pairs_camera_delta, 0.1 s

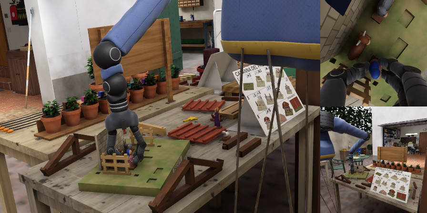R -107 178 1241, 15 95 27, 96 -20 18, 15, tips 0 -18 177, 15 19 178, -15 19 178. Base. Camera 554, -9 -96 -26

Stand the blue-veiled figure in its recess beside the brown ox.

position x=+0 y=+1 z=+0 rotation rx=+0.1 ry=+0.0 rz=-0.1 grip=-15 thumb thumb_x=+0 thumb_y=+3 thumb_z=-1 index index_x=+0 index_y=-3 index_z=-1 middle middle_x=+0 middle_y=-3 middle_z=-1 | base forward=+0 left=+0 turn_left=+0.0
